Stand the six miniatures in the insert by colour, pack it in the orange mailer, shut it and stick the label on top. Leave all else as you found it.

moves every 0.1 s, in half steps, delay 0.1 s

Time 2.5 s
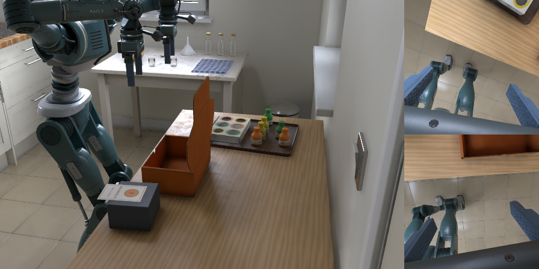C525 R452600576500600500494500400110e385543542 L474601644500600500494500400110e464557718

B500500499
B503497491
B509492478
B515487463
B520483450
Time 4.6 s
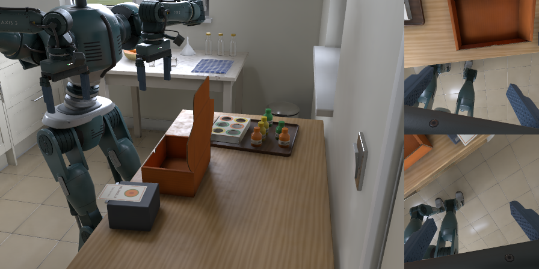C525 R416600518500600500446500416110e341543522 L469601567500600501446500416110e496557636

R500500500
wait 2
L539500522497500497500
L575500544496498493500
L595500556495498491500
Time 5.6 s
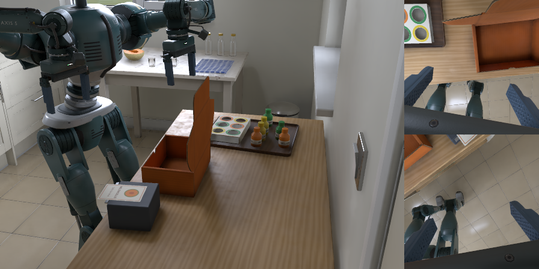C525 R416600518500600500446500416110e341543522 L494602581507600496448501415110e507558658

L591504552495498491497
L589512546495498491500
L587520540496498493488
L585530534496498493500
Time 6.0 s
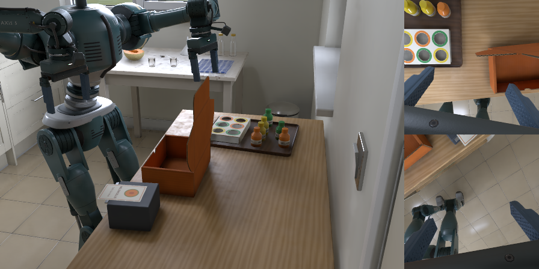C525 R416599518500600500446500416110e341543522 L513603592514599492449500414103e511561671

L584534530496498493489e506516539
L583542525498498494500e504516530
L580544522496498495489
L579548521495498494500
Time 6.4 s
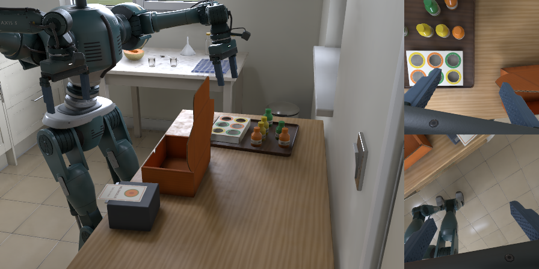C525 R416600518500600500446500416110e341543522 L531611598518598490450501413084e512566678

L582548521496498493490
L580548519496498493500
L580550519496498493489
L579550521496498493500
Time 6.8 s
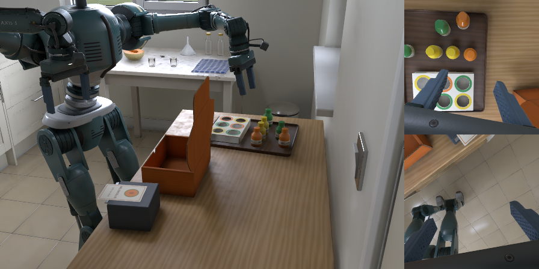C525 R416600518500600500446500416110e341543522 L548622602522597488451500413065e513572680

L582548521495500494489
L580548519495500494500
L580548519496498493490
L580548519496498493500e501518476
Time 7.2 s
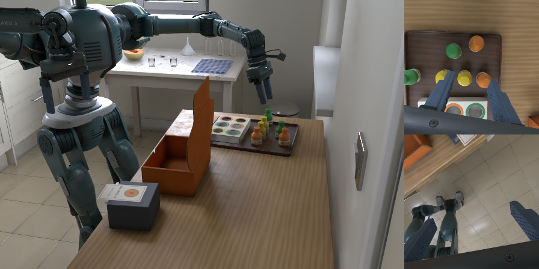C525 R416600518500600500446500416110e341543522 L566633606527595485452500413046e513578679

L575544519498498494500e499518470
L546528512
L515510503499500498500
hold
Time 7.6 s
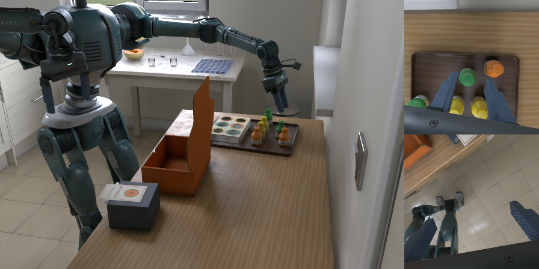C525 R416600518499600500446500416110e341543522 L578640610530594484452500412041e512581675

hold
hold
hold
L497518500
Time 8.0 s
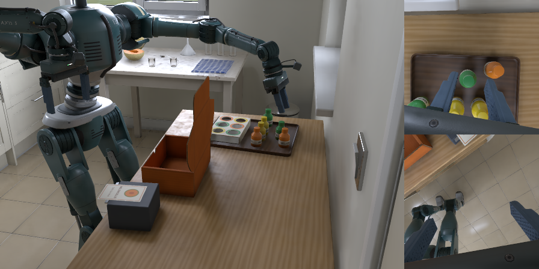C525 R416600518500600500446500416110e341543522 L578640610530594484452500412041e512581675

L494538502500500500497
L494548502
L497546503500500500495
L497542500
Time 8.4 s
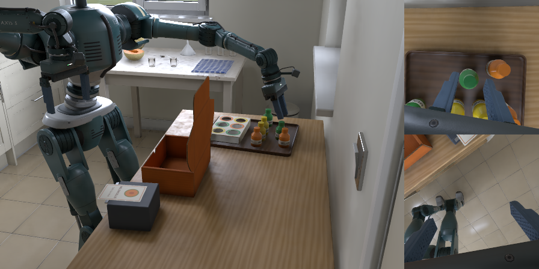C525 R416600518500600500446500416110e341543522 L577649610530594484452500412032e512585675

L498538501
L498524501
hold
hold
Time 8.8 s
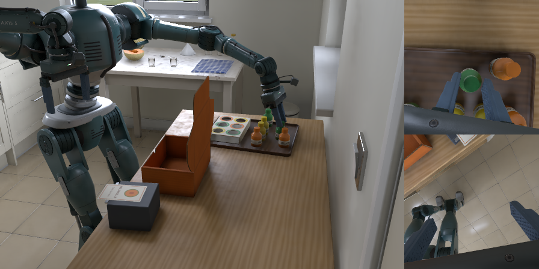C525 R416600518500600500446500416110e341543522 L577654610530594484452500412032e512588675

L500500500500500500485
hold
hold
hold
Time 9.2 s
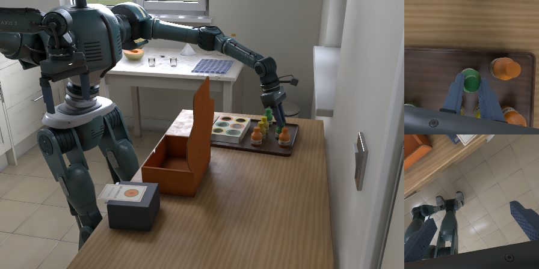C525 R416600518500600500446500416110e341543522 L577654610530594484452500412021e512588675

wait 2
L500464500
L500428500
L500410500e506454511
L492418499e505456512
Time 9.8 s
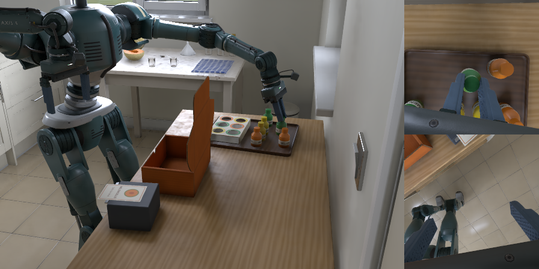C525 R416600518500600500446500416110e341543522 L577645610530594484452500412021e512582676

L469438500
L443462500
L419482499
L405494498
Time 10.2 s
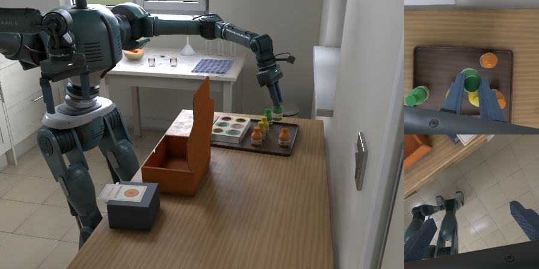C525 R416600518500600500446500416110e341543522 L569633610530594484452500412021e513577685

L398500496
L397502497e497494534
L397502497e496492524
L402506497e499496514
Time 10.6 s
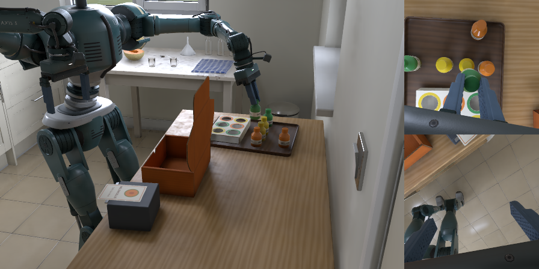C525 R416599518499600500446500416110e341543522 L547633610530594484452500412021e512576692

L428520497e499504506
L456536497
L480550498
L494552499
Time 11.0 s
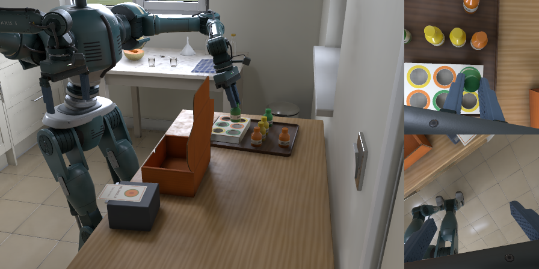C525 R416600518499600500446500416110e341543522 L533638609530594484452500412021e512578693

L500534500
hold
hold
hold
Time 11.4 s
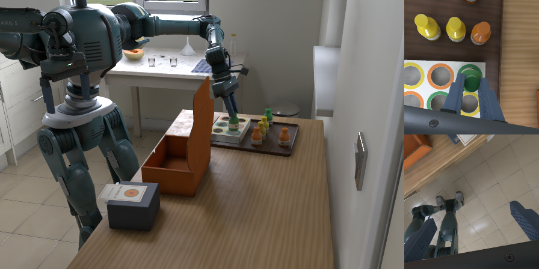C525 R416600518500600500446500416110e341543522 L533644609530594484452500412021e512580692

L500510497
L499522496
L497534497
L499536498
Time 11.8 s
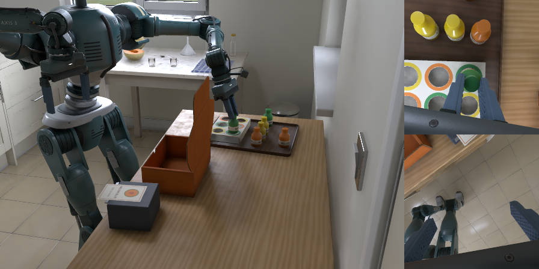C525 R416600518500600500446500416110e341543522 L533648608530594484452500412021e512582691

L500532500
L500522500500500500519
L500512500
hold
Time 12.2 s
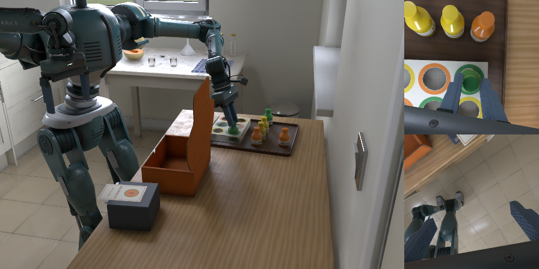C525 R416600518500600500446500416110e341543522 L533653608530594484452500412035e511585691

hold
hold
L500500500
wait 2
L504470499
L513444494e503468497
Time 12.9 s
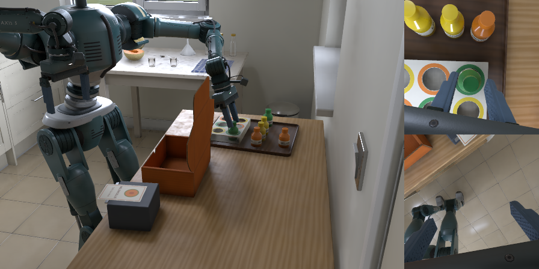C525 R416600518499600500446500416110e341543522 L533651608530594484452500412040e512584691

L541450477502500506500
L568476463506500511500
L584494452509500514500
L586500453507500515500
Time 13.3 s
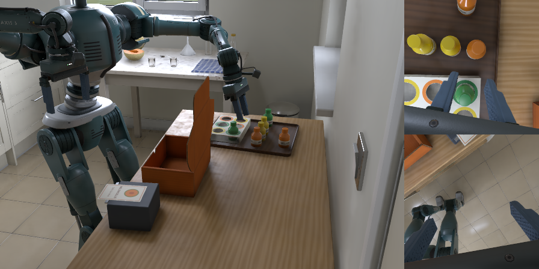C525 R416600518499600500446500416110e341543522 L546644601524596488452500412040e513580680

L556500470
L520500489501500502500
hold
hold
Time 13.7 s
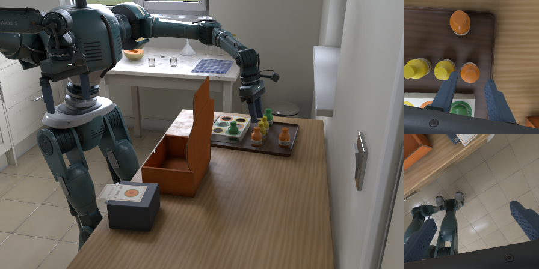C525 R416599518500600500446500416110e341543522 L553644597519598489452500412040e512581672

L502520499
L500538497500500500492
L499548498
L502542499
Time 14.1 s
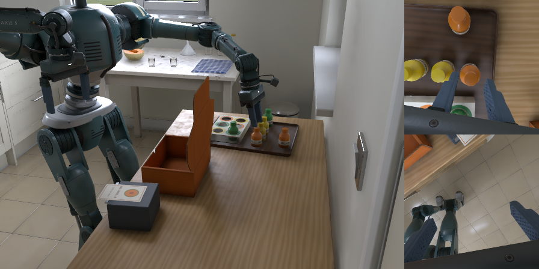C525 R416600518500600500446500416110e341543522 L553651597520598489452500412032e512585671

L500526500
hold
L500500500
L500500500500500500485
